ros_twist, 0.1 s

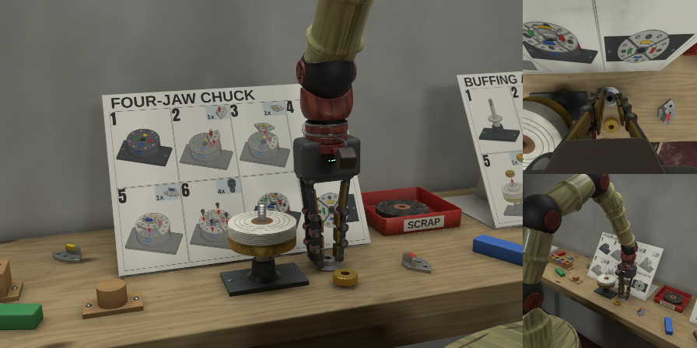R 575 -191 28, -1 0 -100, -30 -96 0, 24. Camera -79 350 381, 81 -52 -26, -55 -84 -3

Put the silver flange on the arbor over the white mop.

twist: {linear: {x: 0.003, y: -0.001, z: 0.058}, angular: {x: 0.00, y: 0.00, z: 0.00}}
gripper: {position: 0.014}
